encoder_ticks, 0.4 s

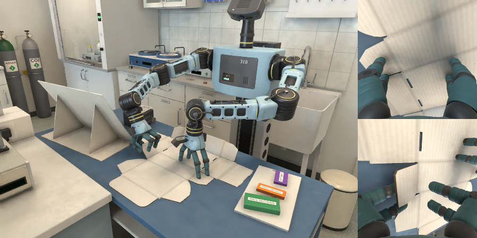R joints 76 21 -84 49 103 -74 -72, 600 -97 903, -4 42 -91, -7 90 42, 34, tips 19 -26 110, 19 25 109, -19 25 109, -19 -25 110. L joints 73 20 -81 71 74 -88 121, 543 88 894, 0 0 -100, -33 -94 0, 112, tips 18 66 131, 19 -66 131, -19 -66 131, -19 66 131. Torso joints 719. Base. Camera 1176 582 1407, -69 -62 -38, -67 74 1
2916,2282,1096,2600,3223,1210,1233,34,19,-26,110,19,25,109,-19,25,109,-19,-25,110,2877,2277,1131,2860,2886,1051,3424,112,18,66,131,19,-66,131,-19,-66,131,-19,66,131,719,0,0,2048

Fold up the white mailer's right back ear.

2930,2247,1106,2607,3234,1233,1305,34,19,-25,110,19,25,109,-19,25,109,-19,-25,110,2868,2272,1125,2849,2882,1060,3415,101,19,65,132,19,-60,133,-19,-58,134,-19,60,134,718,0,0,2048
